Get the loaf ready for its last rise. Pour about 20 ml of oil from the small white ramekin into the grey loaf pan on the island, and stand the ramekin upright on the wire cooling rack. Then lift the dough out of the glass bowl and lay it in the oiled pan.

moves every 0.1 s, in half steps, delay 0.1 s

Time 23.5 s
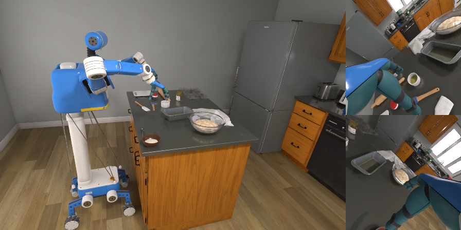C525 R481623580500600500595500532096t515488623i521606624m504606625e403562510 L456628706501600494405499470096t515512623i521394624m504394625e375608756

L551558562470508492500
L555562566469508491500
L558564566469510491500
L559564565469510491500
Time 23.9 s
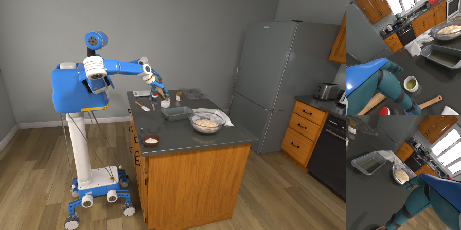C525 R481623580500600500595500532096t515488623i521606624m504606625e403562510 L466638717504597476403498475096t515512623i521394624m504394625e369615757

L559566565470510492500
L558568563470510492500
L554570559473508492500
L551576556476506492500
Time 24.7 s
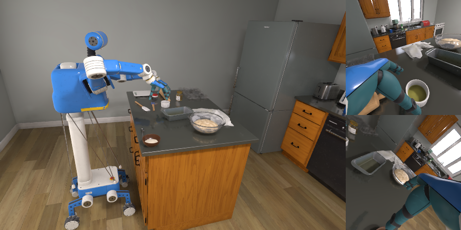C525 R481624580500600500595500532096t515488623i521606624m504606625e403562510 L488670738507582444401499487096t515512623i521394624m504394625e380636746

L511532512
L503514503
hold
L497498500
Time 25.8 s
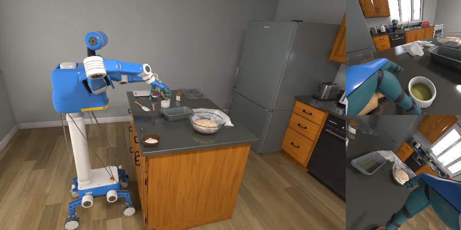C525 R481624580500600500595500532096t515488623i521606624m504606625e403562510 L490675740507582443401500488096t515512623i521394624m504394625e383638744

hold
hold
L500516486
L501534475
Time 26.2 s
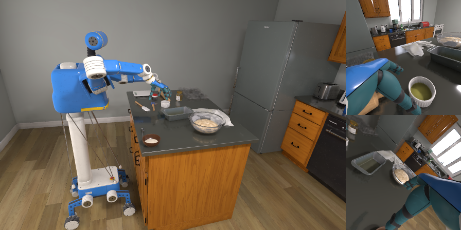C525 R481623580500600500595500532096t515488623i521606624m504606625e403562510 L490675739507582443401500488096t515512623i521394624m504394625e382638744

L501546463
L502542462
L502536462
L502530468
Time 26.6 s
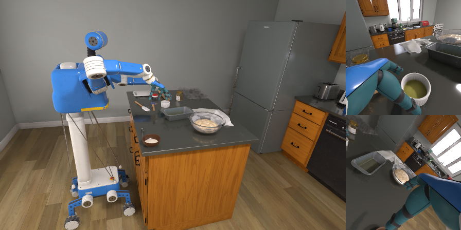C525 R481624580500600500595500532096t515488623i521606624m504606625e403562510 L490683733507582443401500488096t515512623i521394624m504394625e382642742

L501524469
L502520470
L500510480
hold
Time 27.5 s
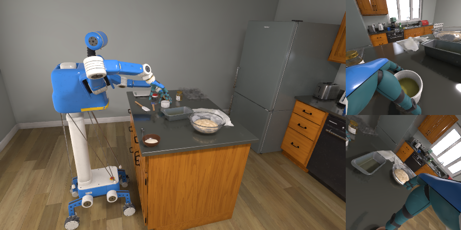C525 R481624580500600500595500532096t515488623i521606624m504606625e403562510 L491688726507582443401500488096t515509624i521397625m504397625e382646739

Lt500501500i500496500m500512500
Lt500495501i500503501m500501500
Lt501486502i500510501m500502500
Lt501475502i500515501m500503500
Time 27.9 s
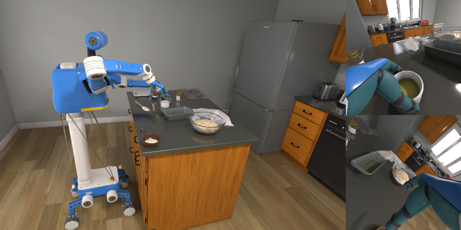C525 R481624580500600500595500532096t515488623i521606624m504606625e403562510 L491689726507582443401500488085t515505624i521403626m504406625e382646739

Lt501476501m500506500
Lt501478501i499513501
Li499514501m500507500
hold
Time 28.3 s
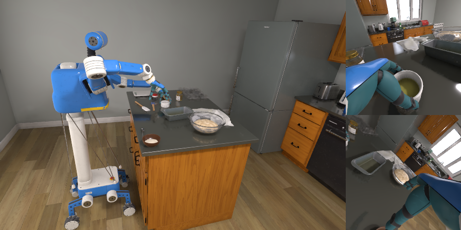C525 R481624580500600500595500532096t515488623i521606624m504606625e403562510 L491689727507582443401500488082t515501625i521404625m504405625e382646739

hold
hold
hold
L497486500
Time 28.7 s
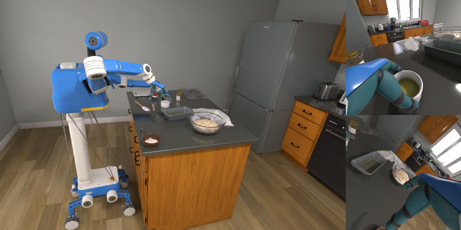C525 R481624580500600500595500532096t515488623i521606624m504606625e403562510 L491689727507582443401500488082t515501625i521404625m504405625e382646739

L497468500e500484511
L500444497e500474517
L502428493
L505412485500502500500
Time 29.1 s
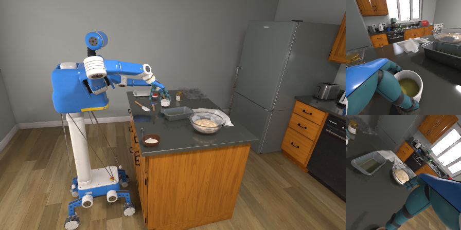C525 R481624580500600500595500532096t515488623i521606624m504606625e403562510 L491684726507582443401500488082t515501625i521404625m504405625e381643741

L509396478
L519398459500504500500
L534416437500506500500
L546446415500508500500
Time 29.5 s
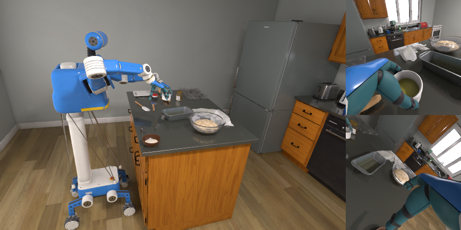C525 R481623580500600500595500532096t515488623i521606624m504606625e403562510 L494664720506582443401500490082t515501625i521404625m504405625e387635743

L552472404500510500500
L555490395500510500500
L555494398499510499500
L555494398500510497500
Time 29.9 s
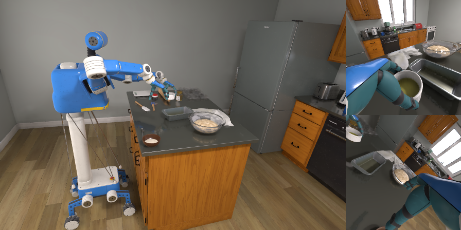C525 R481624580500600500595500532096t515488623i521606624m504606625e403562510 L505659701502582443400500496082t515501625i521404625m504405625e400633734

L553494396501510499500e569480434
L552504398501508499500e567480428
L552518404500506500500e561484419
L540526420507506499500e548488426
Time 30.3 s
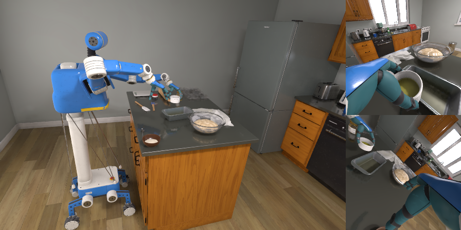C525 R481624580500600500595500532096t515488623i521606624m504606625e403561510 L516660681498582443400500503082t515501625i521404625m504405625e413630720

L527520447520504498500t500480501e534482448
L510508473533502496500
L500496492537500495500
L496490498533500496500
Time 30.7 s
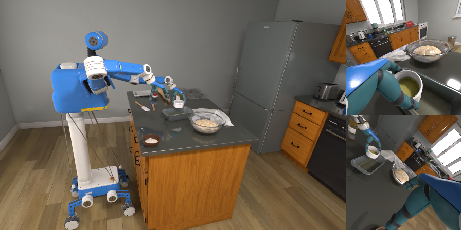C525 R482624580500600500595500532096t515488623i521606624m504606625e403561510 L522665671497590456400500506082t514501625i521404625m504405625e418626713

L494490503526498498500
L496492501518500499500
hold
L497494500503500500500
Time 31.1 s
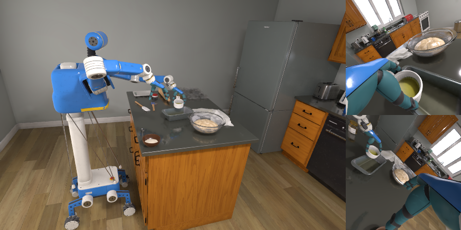C525 R481624580500600500595500532096t515488623i521606624m504606625e403561510 L522664672499596471400500506082t514501625i521404625m504405625e419624713

hold
hold
hold
hold
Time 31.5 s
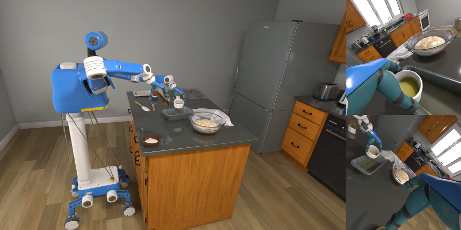C525 R481624580500600500595500532096t515488623i521606624m504606625e403562510 L522664672499596472400500505082t514501625i521404625m504405625e419624713

L496496501
L493496501
hold
hold
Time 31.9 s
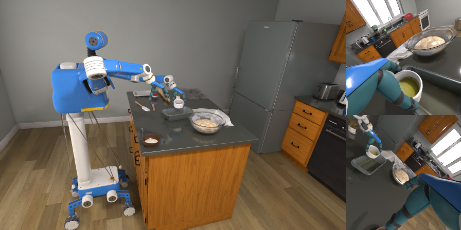C525 R481624580500600500595500532096t515488623i521606624m504606625e403562510 L522664672499596472400500505082t514501625i521404625m504405625e418624713

hold
hold
hold
hold
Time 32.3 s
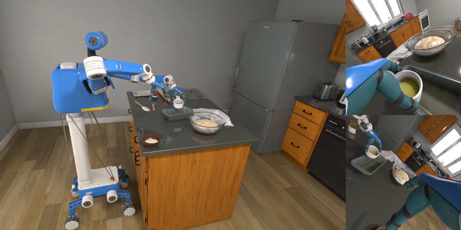C525 R481624580500600500595500532096t515488623i521606624m504606625e403562510 L521664672499596472400500505082t514501625i521404625m504405625e418624713

Lt502480501i500515502
hold
hold
hold
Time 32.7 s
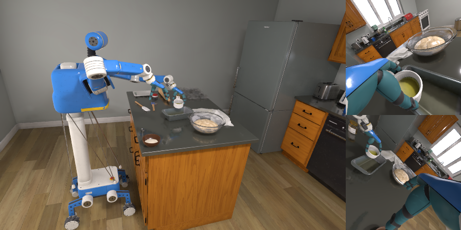C525 R481624580500600500595500532096t515488623i521606624m504606625e403562510 L522664672499596472400500505082t515501625i521404626m504405626e418624713

hold
hold
hold
hold
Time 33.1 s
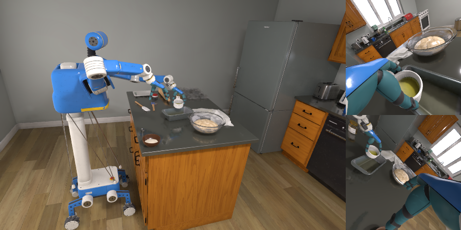C525 R481624580500600500595500532096t515488623i521606624m504606625e403562510 L522664672499596472400500505082t515501625i521404626m504405626e418624713

hold
hold
hold
hold
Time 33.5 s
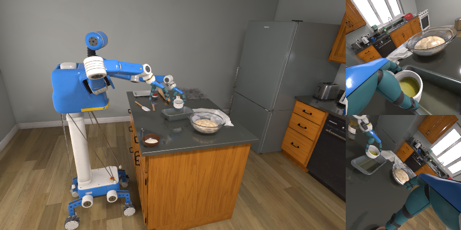C525 R481624580500600500595500532096t515488623i521606624m504606625e403562510 L522664672499596472400500505082t515501625i521404626m504405626e418624713

hold
hold
hold
hold
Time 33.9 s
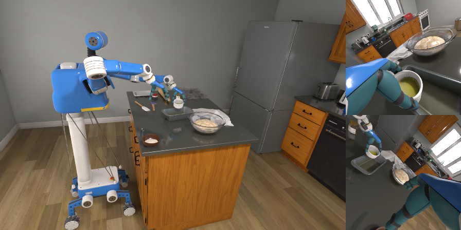C525 R481624580500600500595500532096t515488623i521606624m504606625e403562510 L522664672499596472400500505082t515501625i521404626m504405626e418624713

hold
hold
hold
hold
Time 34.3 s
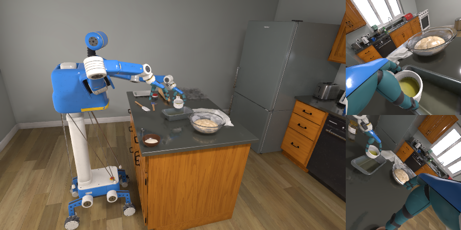C525 R481624580500600500595500532096t515488623i521606624m504606625e403562510 L522664672499596472400500505082t515501625i521404626m504405626e418624713

hold
hold
hold
hold
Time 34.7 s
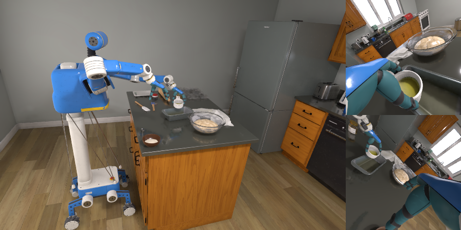C525 R481624580500600500595500532096t515488623i521606624m504606625e403562510 L522664672499596472400500505082t515501625i521404626m504405626e418624713

hold
hold
hold
hold
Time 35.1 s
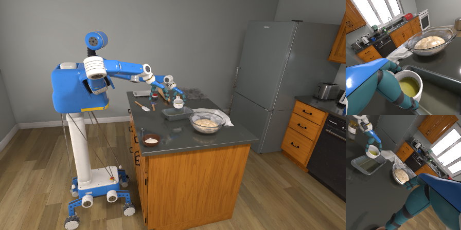C525 R481624580500600500595500532096t515488623i521606624m504606625e403562510 L522664672499596472400500505082t515501625i521404626m504405626e418624713

hold
hold
hold
hold
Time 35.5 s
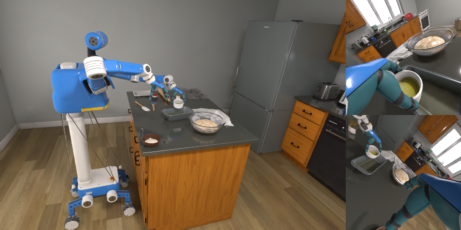C525 R481624580500600500595500532096t515488623i521606624m504606625e403562510 L522664672499596472400500505082t515501625i521404626m504405626e418624713

hold
hold
hold
hold
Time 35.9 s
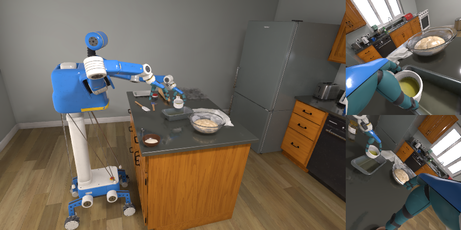C525 R481624580500600500595500532096t515488623i521606624m504606625e403562510 L522664672499596472400500505082t515501625i521404626m504405626e418624713

hold
hold
hold
hold
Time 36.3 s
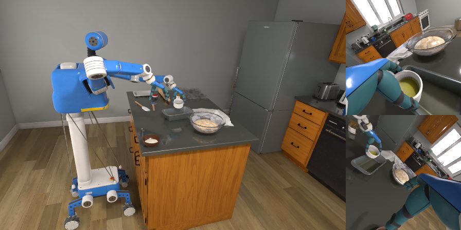C525 R481624580500600500595500532096t515488623i521606624m504606625e403562510 L522664672499596472400500505082t515501625i521404626m504405626e418624713

hold
hold
hold
hold
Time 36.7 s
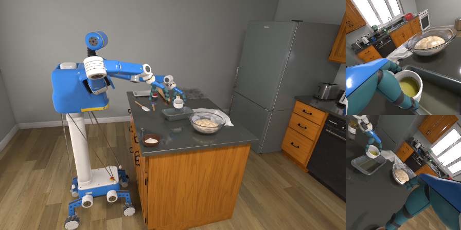C525 R481624580500600500595500532096t515488623i521606624m504606625e403562510 L522664672499596472400500505082t515501625i521404626m504405626e418624713

hold
hold
hold
hold
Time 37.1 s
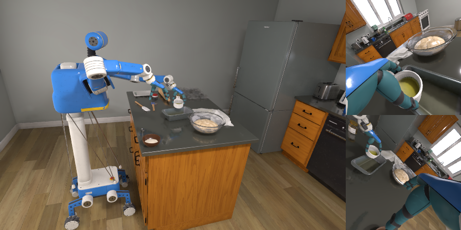C525 R481624580500600500595500532096t515488623i521606624m504606625e403562510 L522664672499596472400500505082t515501625i521404626m504405626e418624713

hold
hold
hold
hold
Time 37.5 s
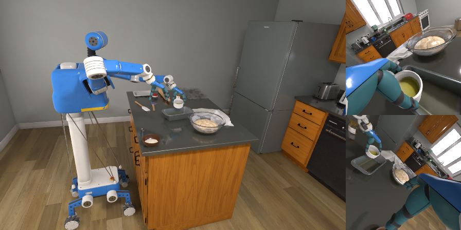C525 R481624580500600500595500532096t515488623i521606624m504606625e403562510 L522664672499596472400500505082t515501625i521404626m504405626e418624713

hold
hold
hold
hold
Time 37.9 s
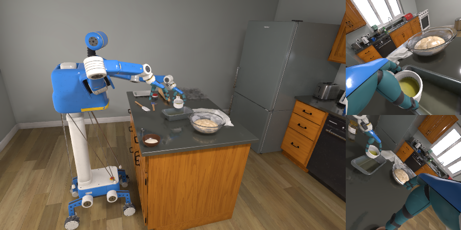C525 R481624580500600500595500532096t515488623i521606624m504606625e403562510 L522664672499596472400500505082t515501625i521404626m504405626e418624713

hold
L497494500507500499500
L496492498517500498500
L496490493528500498500
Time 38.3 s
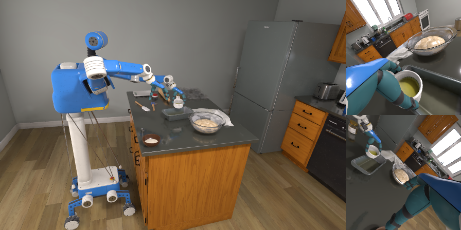C525 R481624580500600500595500532096t515488623i521606624m504606625e403562510 L522664672499597474400500505082t515501625i521404626m504405626e419623713

L495490491535500499500
L495488491537500498500
L496490493537500498500
L496492496531500498500t501481501i500516501
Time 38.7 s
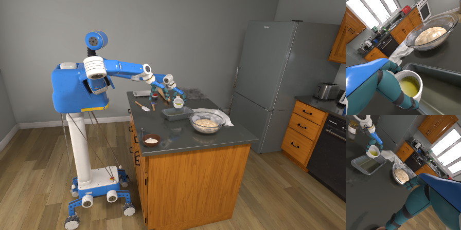C525 R481624580500600500595500532096t515488623i521606624m504606625e403561510 L521664671500600494400500505082t515501625i521404626m504405626e421620710

L496494496524500499500
L496492496518500499500
L496494496517500498500
L496494496517500498500
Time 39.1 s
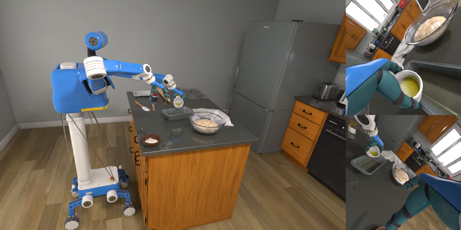C525 R481624580500600500595500532096t515488623i521606624m504606625e403562510 L521663670500599512400500505082t515501625i521404626m504405626e423617707

L496494496516500499500
L494494494516500499500
L494496494516500499500
L497496494517500498500
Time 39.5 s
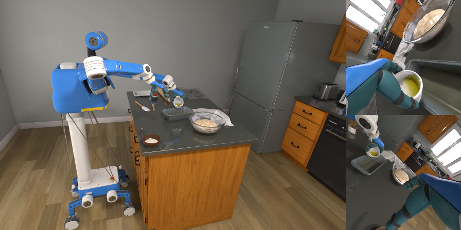C525 R481624580500600500595500532096t515488623i521606624m504606625e403562510 L521663670501597523400500505082t516501625i521404626m504405626e424615704

L496496496518500499500
L496494496517500500500
L494496494516500499500
L497496494516500499500
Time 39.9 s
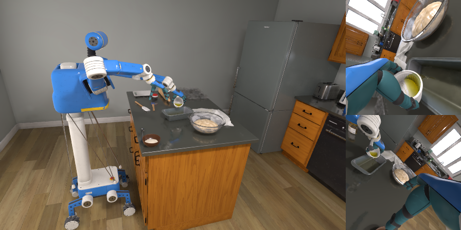C525 R481624580500600500595500532096t515488623i521606624m504606625e403562510 L521663669502593536400500505082t516501625i521404626m504405626e426614699

L496496493516500499500e506490475
L496494496516500499500e508486476
L494494497516500499500
hold
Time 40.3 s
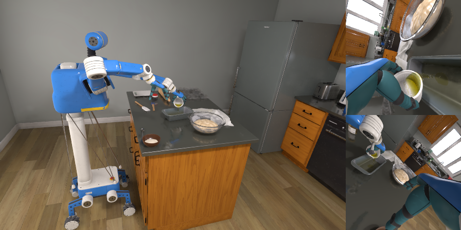C525 R481624580500600500595500532096t515488623i521606624m504606625e403562510 L521663668502590544400500505082t516502625i521404626m504405626e427612696

L496494498504500499500
hold
hold
hold
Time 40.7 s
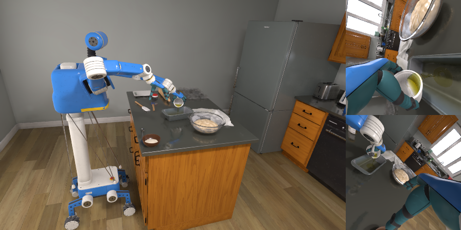C525 R481624580500600500595500532096t515488623i521606624m504606625e403562510 L521663668503587548400500505082t516502625i521404626m504405626e427612695

hold
hold
Lt499480500
hold
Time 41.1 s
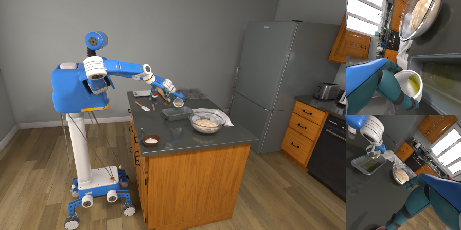C525 R481624580500600500595500532096t515488623i521606624m504606625e403562510 L521663668503588548400500505082t516502625i521404626m504405626e427612695

hold
hold
hold
hold
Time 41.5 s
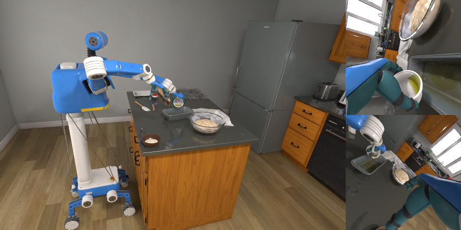C525 R481624580500600500595500532096t515488623i521606624m504606625e403562510 L521663668503588548400500505082t515502624i521405626m504405626e427612695

L497496503497500500500
L497496506490500501500
L496496510479500501500
L495494513470500501500
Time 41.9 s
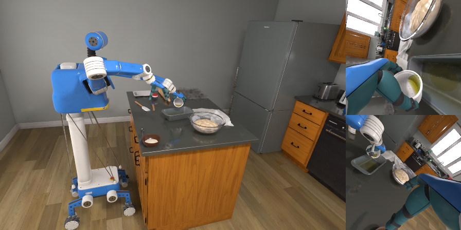C525 R481624580500600500595500532096t515488623i521606624m504606625e403562510 L521663668502589546400500505082t515502624i521405626m504405626e427612696

L497494514463500502500
L498494516460500502500
L498496516459500501500
L495496515459500501500
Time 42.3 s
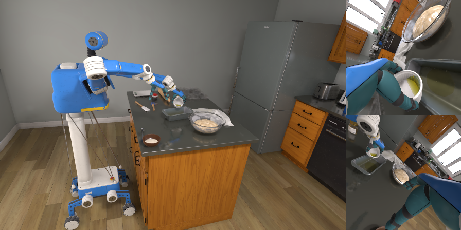C525 R481624580500600500595500532096t515488623i521606624m504606625e403562510 L521663670501598521400500505082t515502624i521405626m504405626e424616705

L497496514460500502500
L497494514460500502500t502480501i499515501
L497494511460500502500
L495492515460500502500
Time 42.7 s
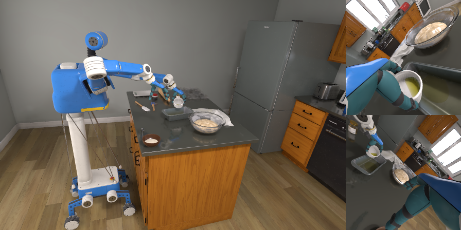C525 R481624580500600500595500532096t515488623i521606624m504606625e403562510 L521663671500600497400500505082t515502624i521405626m504405626e421619710

L494490523460498502500
L488486551463492499500
L481480582468484498500
L474478606475478497500e453514570
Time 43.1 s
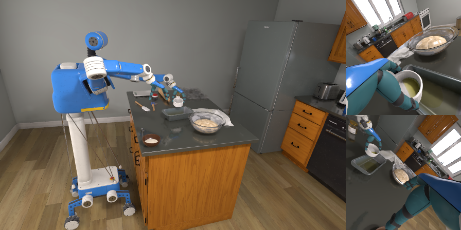C525 R482624580500600500595500532096t515488623i521606624m504606625e403562510 L521662677500595468400501502082t515502624i521405626m504406626e415625719

L469478615477476497500e449512568
L469478618480476497500e449508563
L469478618482476498500
L471478614482476498500
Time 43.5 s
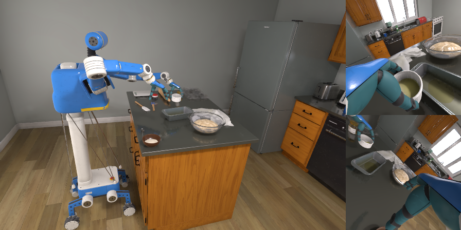C525 R481624580500600500595500532096t515488623i521606624m504606625e403561510 L516658699509589454401502485082t515502624i521405626m504406626e404627733

L472480610483476497500
L475482598484480498500
L479484576489484500500
L486490544494490500500
